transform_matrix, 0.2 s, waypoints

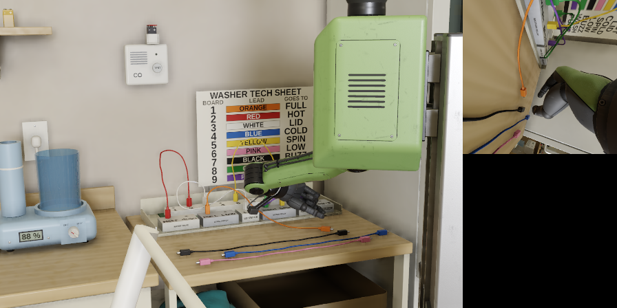R 172 -615 58, -85 -1 -52, 2 -100 -1, 12, tips 15 28 124, 15 67 126, 6 43 74, -10 40 66. Base. Camera 30 1053 542, 22 -96 -19, -97 -23 -1
matrix: 0.523 0.015 -0.852 0.172 0.017 -1.000 -0.007 -0.615 -0.852 -0.011 -0.523 0.058; gripper: 0.012; thumb: 0.015 0.028 0.124; index: 0.015 0.067 0.126; middle: 0.006 0.043 0.074; ring: -0.010 0.040 0.066
base: 0.000 0.000 0.000

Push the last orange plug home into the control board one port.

matrix: 0.541 -0.046 -0.840 0.166 -0.026 -0.999 0.038 -0.614 -0.841 0.001 -0.541 0.040; gripper: 0.011; index: 0.015 0.066 0.126; middle: 0.006 0.044 0.073; ring: -0.010 0.041 0.065
